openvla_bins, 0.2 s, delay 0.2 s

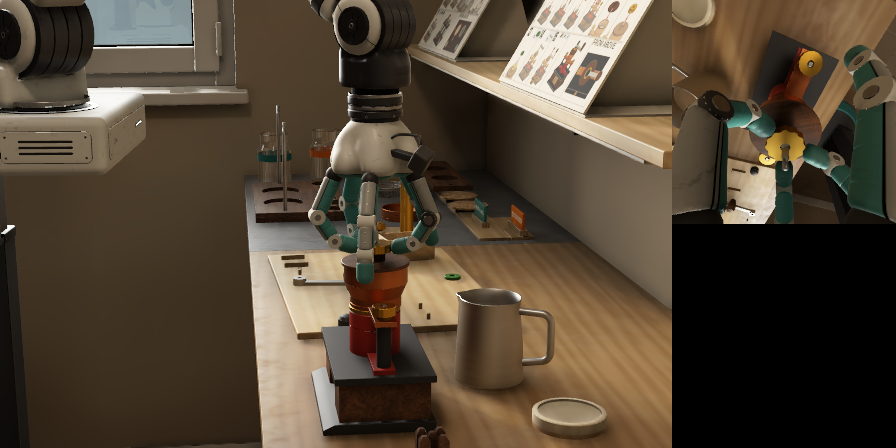R 45 30 1234, 1 97 22, -89 -9 45, 37, tips 0 -27 132, 89 -29 145, 16 22 132, -15 21 131, -90 -29 145. Base. Camera 488, -1 -97 -22

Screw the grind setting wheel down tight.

128 128 128 128 128 128 68 128 128 128 137 125 123 128 128 128 128 128 128 121 126 123 128 128 128
